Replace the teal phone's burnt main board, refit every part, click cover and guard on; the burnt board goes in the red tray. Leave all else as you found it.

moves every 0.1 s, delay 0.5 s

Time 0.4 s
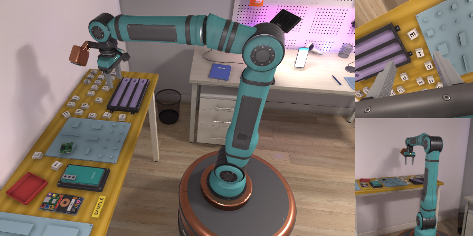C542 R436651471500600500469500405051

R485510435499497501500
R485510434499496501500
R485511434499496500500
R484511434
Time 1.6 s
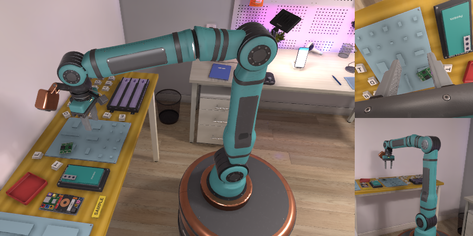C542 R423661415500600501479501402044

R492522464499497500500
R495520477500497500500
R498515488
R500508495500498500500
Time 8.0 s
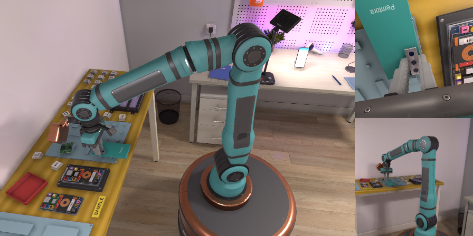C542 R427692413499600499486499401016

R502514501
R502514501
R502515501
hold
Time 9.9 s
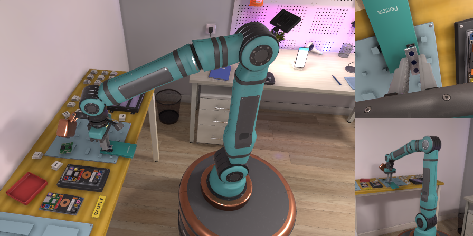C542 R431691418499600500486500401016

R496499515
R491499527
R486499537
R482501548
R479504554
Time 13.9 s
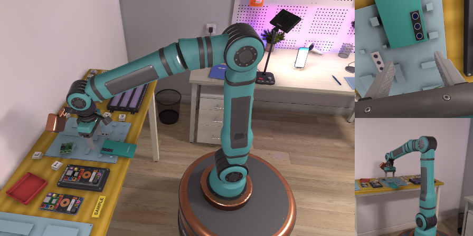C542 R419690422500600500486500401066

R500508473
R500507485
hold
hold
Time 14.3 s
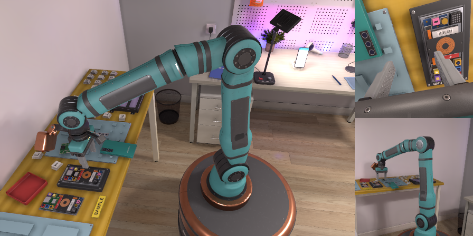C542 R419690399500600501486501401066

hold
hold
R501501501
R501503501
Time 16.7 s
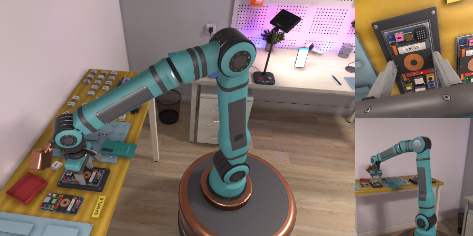C542 R418696388499600500487500401059

R489493553
R487497561
R487503560
R488510554
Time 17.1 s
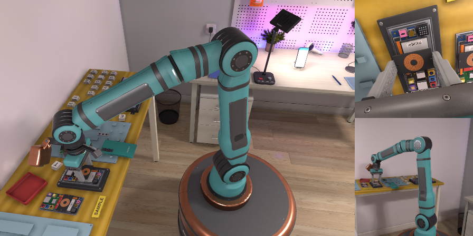C542 R418692389499600500487500401059

R491515541
R495517527
R498516515
R500513507
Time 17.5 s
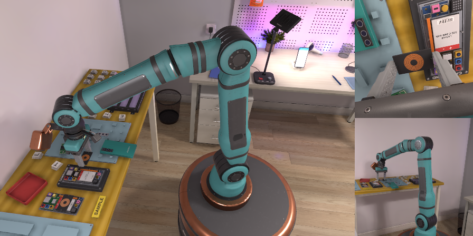C542 R414691405499600500487500401059

R500509503500501500500
R500505501
R501503500
hold
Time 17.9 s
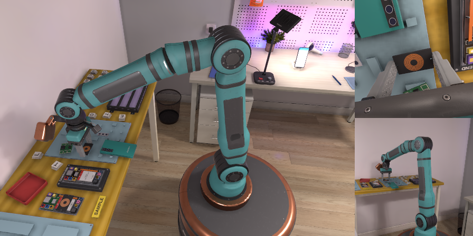C542 R410695418499600500487500401059

hold
hold
hold
R501498501500500500510
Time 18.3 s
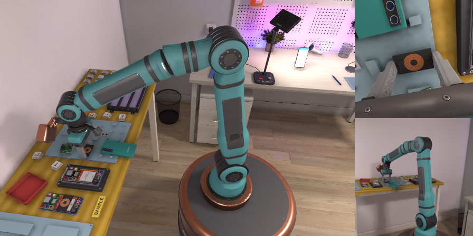C542 R410699419500600500486500401059

R501498501500500500507
hold
hold
R501498500
R501496500
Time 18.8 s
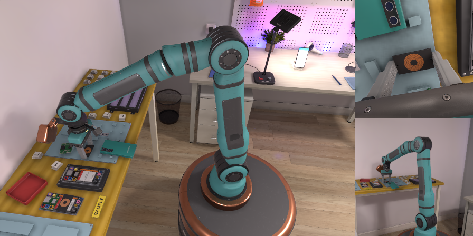C542 R410699419500600500486500401061

R501493500
R501489501
R501484497499500497500
R501480490498500491500
R498479476498500486500
R495483459497500482500
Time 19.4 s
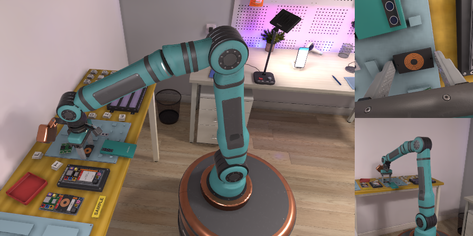C542 R410699419500600500486500401066

R492488448497499481460
R492495445497500480460
R494500453497500480460
R497504464497500480475
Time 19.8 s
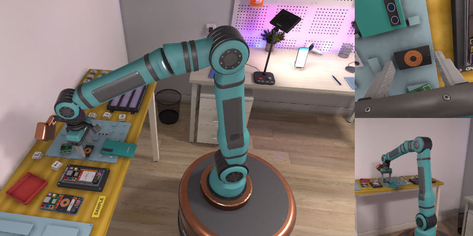C542 R410695418502600499486500401066

R499505477497500483500
hold
hold
hold
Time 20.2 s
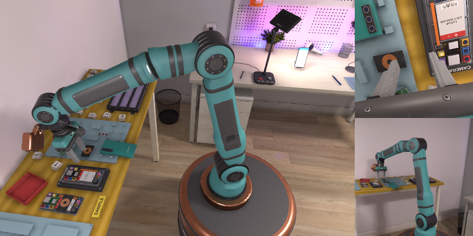C542 R408691404522598497487500401039

hold
hold
R501501500
R501503500
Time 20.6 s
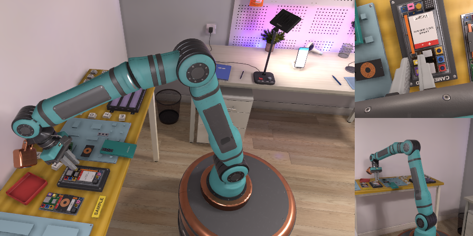C542 R407692395540591495487501401014

R501506500
R501506501
R501505501
R502503501
hold
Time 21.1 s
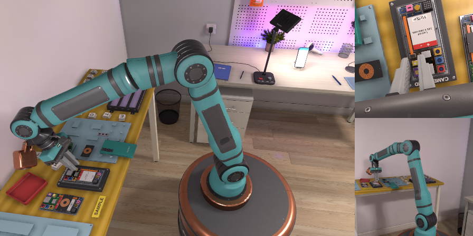C542 R407693394541591495486500401014

R501500500
hold
hold
hold
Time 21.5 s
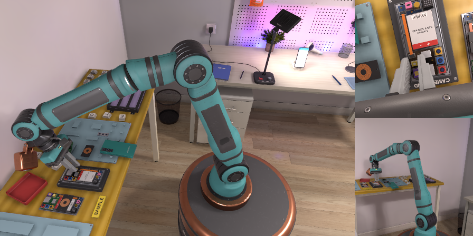C542 R407695394541591495486500401014

R501499501500500500495
hold
hold
R501499501500500500497
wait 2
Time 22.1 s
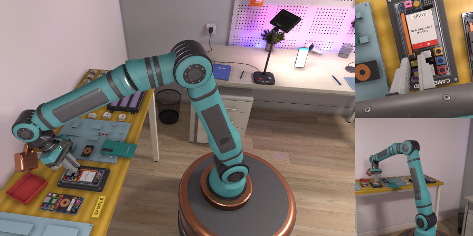C542 R407695394541591495486500401013

R502499500500500501500
R502500500501500508500
R502500500502500515500
R502499500502500515500
R502497500
R501495500
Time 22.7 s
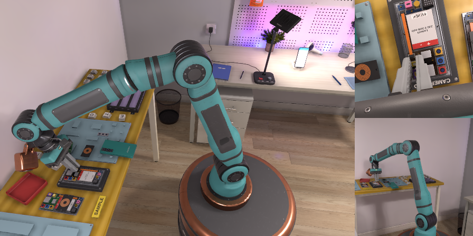C542 R407695394542591495486500401009

R501493500
hold
hold
hold
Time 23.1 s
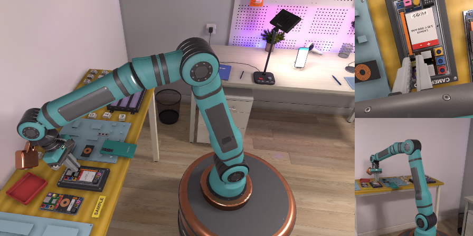C542 R408695394531595496486500401009

R501498501
hold
hold
R501495500
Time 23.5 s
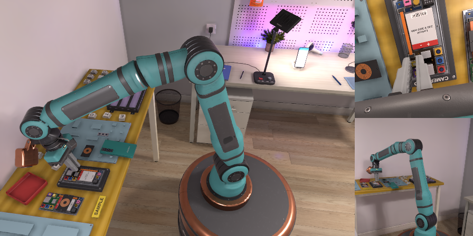C542 R407694394528596496486500401009

R502493501
R504490507500500499500
R508489515499500497500
R513489528499500495500
R518492539499500495500
R523495549499500495500
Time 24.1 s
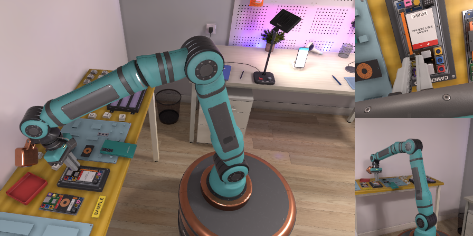C542 R407694394528596496486500401009

R525500553499500495500
R524507550500500494500
R520513542500500494500
R514517528500500495500
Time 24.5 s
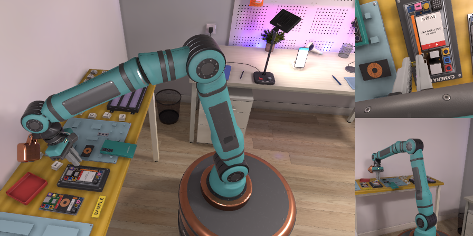C542 R410691399531595495486500401009

R509517517500499495500
R505514508
R503511504
R502507501
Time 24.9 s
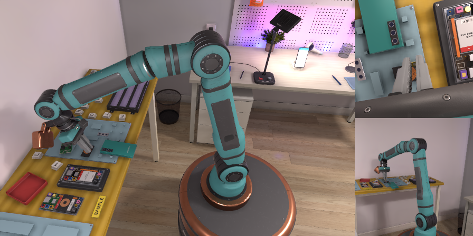C542 R417691415537593494486500401009

R501504501
R501502500
hold
hold
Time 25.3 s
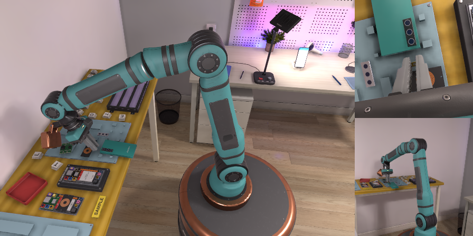C542 R419697421541591495487500401009

hold
R501499501499500500505
hold
hold
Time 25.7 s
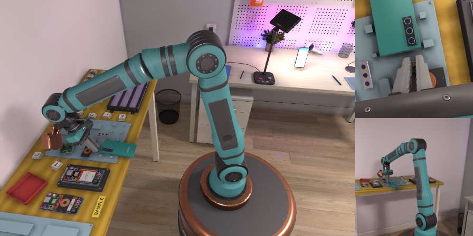C542 R419699421542591495487500401009

hold
R501498500
R501496500
R501494500
R501491500
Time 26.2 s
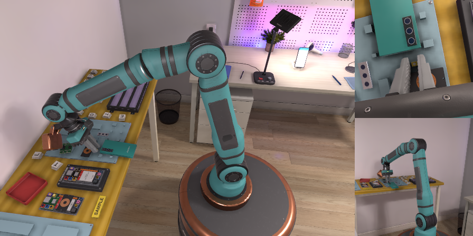C542 R419699421542591494487500401014

R501487500
R499483496
R497479490
R492480477
R487483464
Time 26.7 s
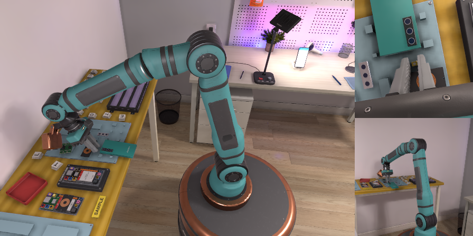C542 R419698421542591494487500401014

R483488453500501500500
R481493446
R480497443
R480499444
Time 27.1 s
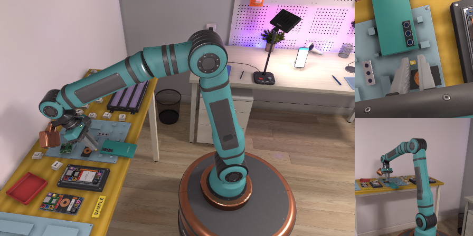C542 R419693419542591494487500401014

R482501448
R484503456
R489505467
R492506478
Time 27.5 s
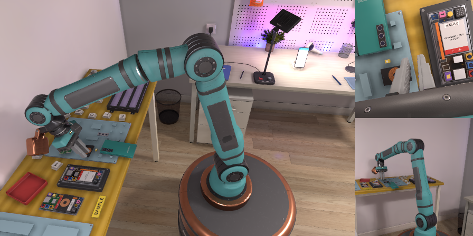C542 R413690405542591494486500401014

R497505488
hold
hold
R501499500
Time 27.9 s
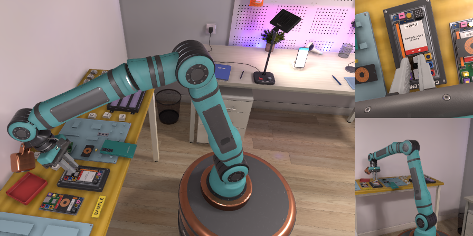C542 R408691388542591494486500401014

hold
hold
R501501500
R501503500
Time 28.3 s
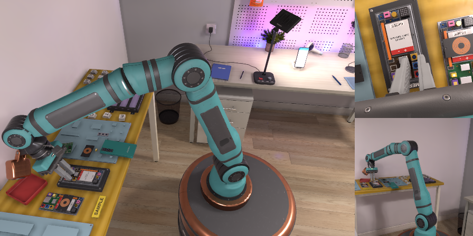C542 R406692384542591494486500401014

R501505500
R501506501
R501505501
R501504501
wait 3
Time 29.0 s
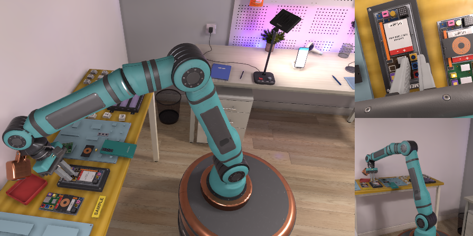C542 R406694384542591494486500401014

hold
R501498501500500500495
hold
hold
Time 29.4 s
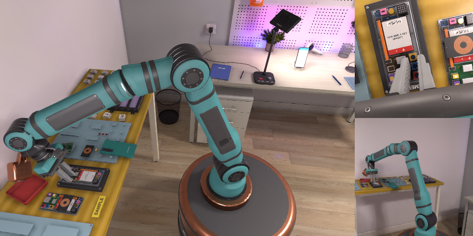C542 R406695384542591494486500401014

R501499500
R501499500501500505500
R502500500502500512500
R502500500502500516500
R502498500
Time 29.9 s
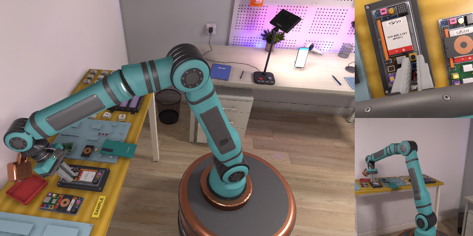C542 R406695384542591494486500401011

R501496500501500507500
R501494500
R501493501
hold
hold
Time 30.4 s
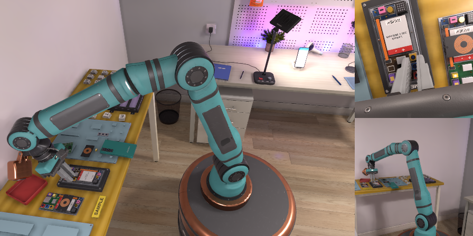C542 R406696384534594495486500401011

hold
hold
R501496500
R502493501
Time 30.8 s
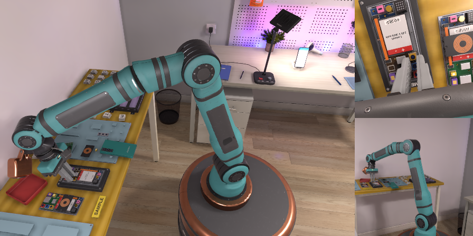C542 R406695384528596496486500401011

R505489507500500498500
R509488516499500497500
R515489529499500495500
R520492542499500495500
R525496552499500495500
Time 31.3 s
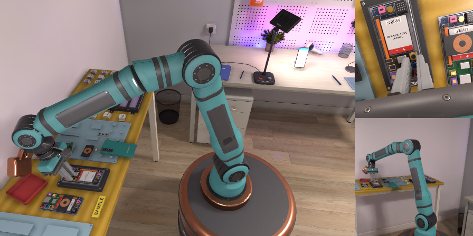C542 R406694384528596496486500401011

R527500557500500495500
R526506553500500495500
R522513545500499494500
R516517531499499494500
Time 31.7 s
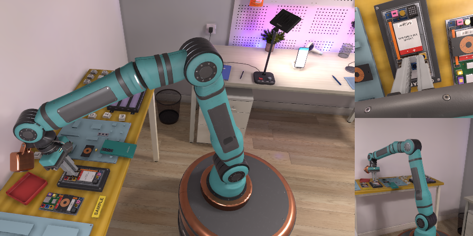C542 R409691389531595495486500401011

R510518518499499495500
R506515509
R503511503500500498500
R502507501
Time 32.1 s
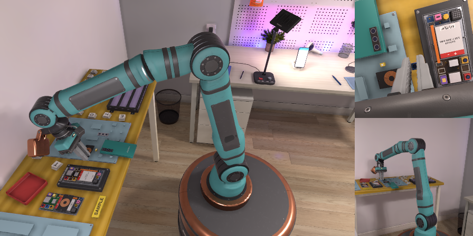C542 R416691406536593495486500401011

R501504500
hold
hold
hold
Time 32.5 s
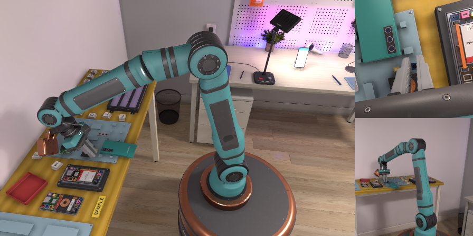C542 R419697412541591494487500401011

R501499501500500500505
hold
hold
R501497501
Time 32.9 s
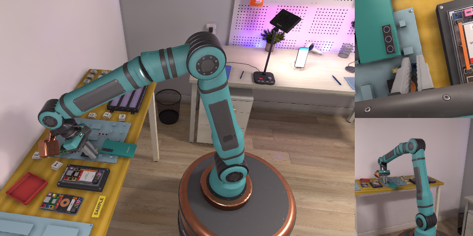C542 R419699412542591494487500401011

R501495500
R501491500
R501488500500501501500
R500488500501507502500
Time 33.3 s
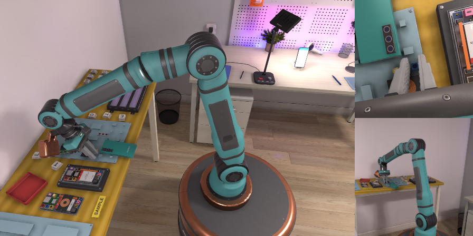C542 R419699413542591494487500401016

R500489499501515504500
R499490497501520506500
R500490495502523507540
R500489493502524507540
R500490491503524506540
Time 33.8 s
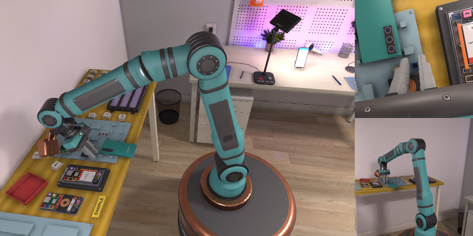C542 R419697412542591494487500401016

R500491489503524506540
R500492488503523505527
R500494488504523505500
R500494488504523505500
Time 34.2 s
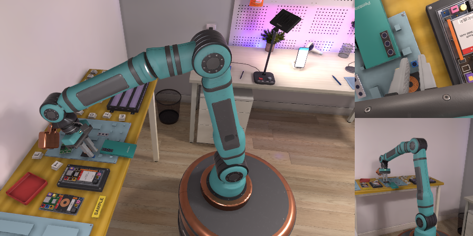C542 R419694412536593488469500405016

R500495488504524505500
R500497487505524505500
R501498487505524505500
R501499487505523504500
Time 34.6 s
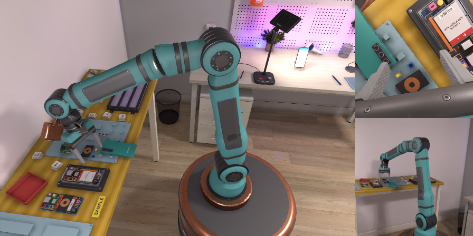C542 R419692408526595484445500416083

R501499488505523504500
R501500488506523503500
R502500488506524503500
R502501489506524503500
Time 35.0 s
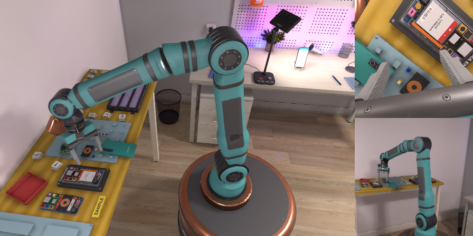C542 R418690404516597482425500433083

R502502489506524502500
R501503490506523502500
R501504491507523501500
R502504493507523501500
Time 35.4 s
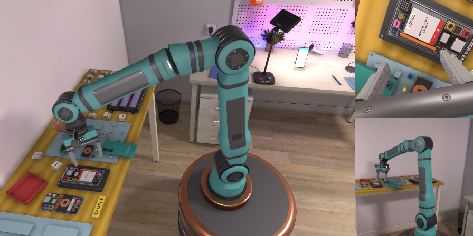C542 R418691400508599485411500455083

R502504497507524500500
R502503499506523500500
R501502501504516500500
R501501501502509500500
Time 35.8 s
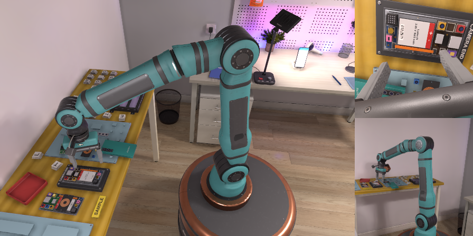C542 R419691397502600491402500480083

hold
R501499500
hold
hold
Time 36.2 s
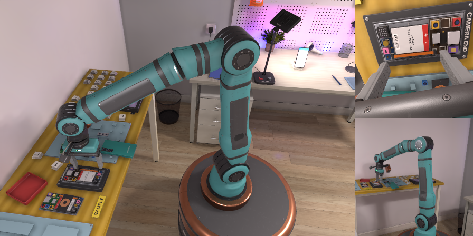C542 R419693395500600498400500506083

R501501500
R501503500
R501505500
R501506500
R501505501
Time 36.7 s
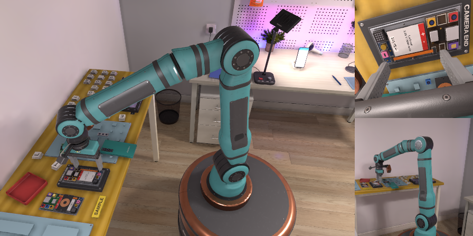C542 R419694395500600500401500514083

R501504501
hold
hold
hold
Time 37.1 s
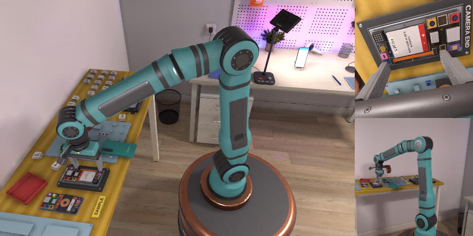C542 R419695395500600500401500514083

R501498500500499500492
hold
hold
hold
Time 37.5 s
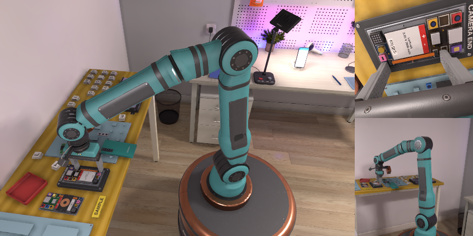C542 R419697395500600500401500514083

R501499500501500500500
R501499500508500499500
R501499500515500499500
R501497499519500502500
R502496499517500507500
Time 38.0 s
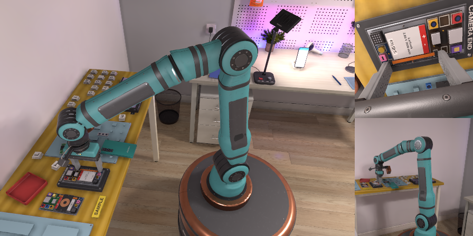C542 R419697395500600500401500513077

R502496499511500507500
hold
R501499500502500502500
hold
